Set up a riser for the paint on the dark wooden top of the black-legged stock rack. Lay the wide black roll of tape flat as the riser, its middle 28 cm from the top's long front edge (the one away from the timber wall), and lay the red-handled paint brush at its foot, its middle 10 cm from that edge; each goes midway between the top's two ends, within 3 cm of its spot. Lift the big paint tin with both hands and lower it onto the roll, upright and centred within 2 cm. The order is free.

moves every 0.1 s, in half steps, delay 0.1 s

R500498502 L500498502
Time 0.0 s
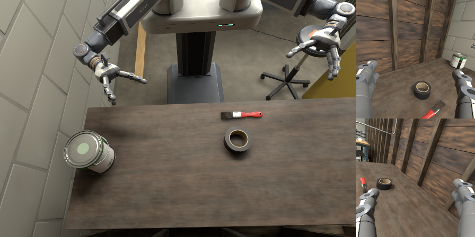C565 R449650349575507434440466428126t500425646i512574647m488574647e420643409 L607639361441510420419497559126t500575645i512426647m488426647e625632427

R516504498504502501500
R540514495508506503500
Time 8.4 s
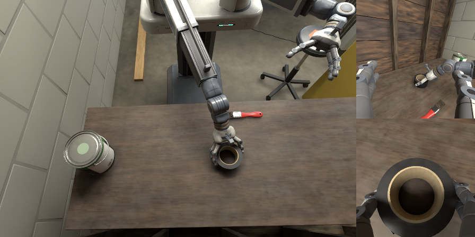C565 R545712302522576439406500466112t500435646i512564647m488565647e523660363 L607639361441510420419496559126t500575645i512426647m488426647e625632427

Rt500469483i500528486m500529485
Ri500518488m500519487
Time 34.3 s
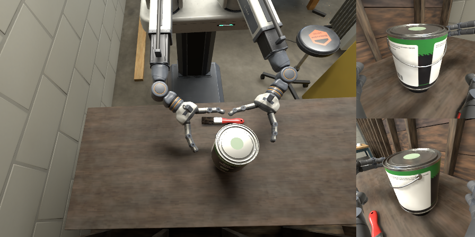C565 R522677318576531443438507422126t500408634i512591636m488591635e477655377 L563682324440530426424508565126t500592634i512409636m488409636e593659392

R456466520517500522500 L538466530522500483500
R464468517515500520500 L533468524518500486500
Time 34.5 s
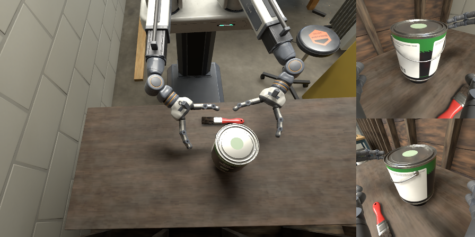C565 R517674320573540445437507422126t500408634i512591636m488591635e474647379 L568679328442541429425507565126t500592634i512409635m488409636e595651394

R469474512512500517500 L527472519517500488500
R475478509510500513500 L522476515513500488500
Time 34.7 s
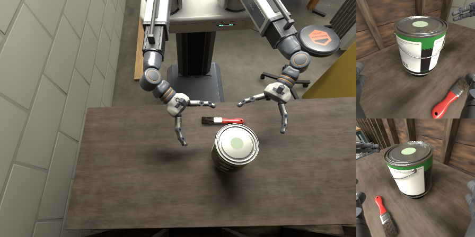C565 R513671322570548447437507423126t500408634i512591636m488591635e472641379 L571677330445548432425507566126t500592634i512409635m488409636e597645395

R485484506 L511486509507500493500
R496492502502500502500 L502494504
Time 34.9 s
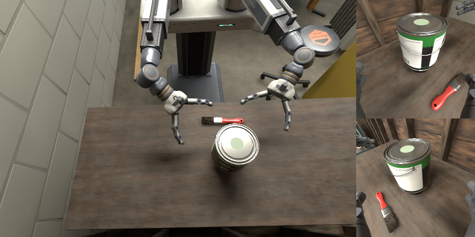C565 R510669322568553449436507423126t500408634i512591636m488591635e471637379 L573675331447553434425507566126t500592634i512409635m488409636e598640395

hold
hold
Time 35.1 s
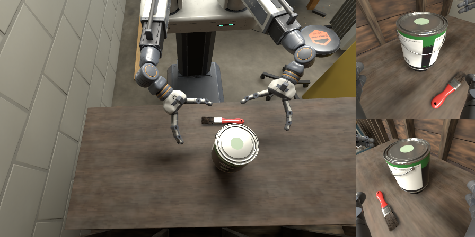C565 R510669322568553449436507423126t500408634i512591636m488591635e471636379 L573675331447553434425507566126t500592634i512409635m488409636e598640395

hold
hold
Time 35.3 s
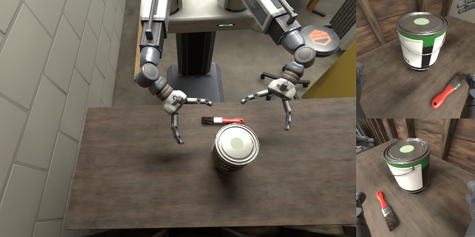C565 R510669322568553449437507423126t500408634i512591636m488591635e471636379 L573675331447553434425507566126t500592634i512409635m488409636e598640395

hold
L498496502
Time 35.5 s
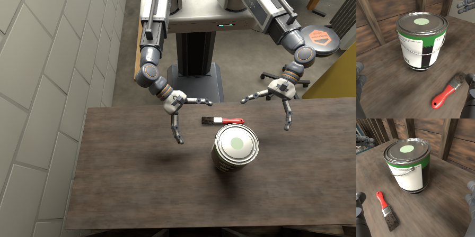C565 R510669322568553449437507423126t500408634i512591636m488591635e471636379 L573675331447553434425507566126t500592634i512409635m488409636e598640395

hold
hold
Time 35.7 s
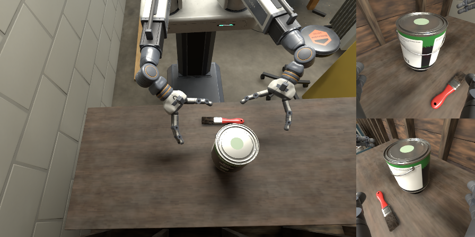C565 R510669322568553449437507423126t500408634i512591636m488591635e471636379 L573675331447553434425507566126t500592634i512409635m488409636e598640395

hold
hold
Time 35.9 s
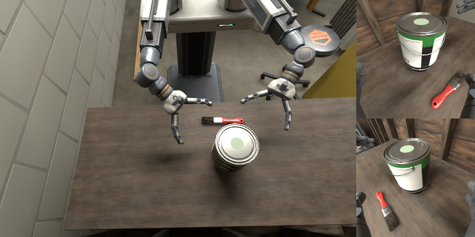C565 R510669322568553449437507423126t500408634i512591636m488591635e471636379 L573675331447553434425507566126t500592634i512409635m488409636e598639395

done
